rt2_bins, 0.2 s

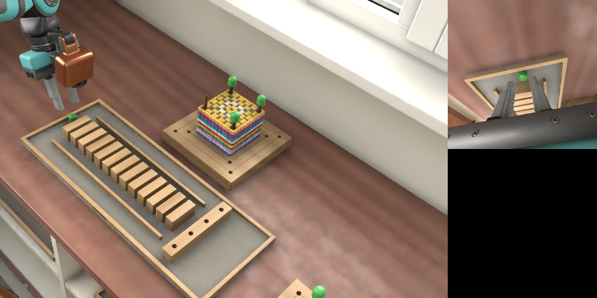R 540 17 858, -5 -34 -94, 99 -15 0, 27. Camera -34 -667 1593, 64 33 -70, 55 -83 11

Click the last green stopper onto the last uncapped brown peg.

0 127 124 120 128 128 128 193
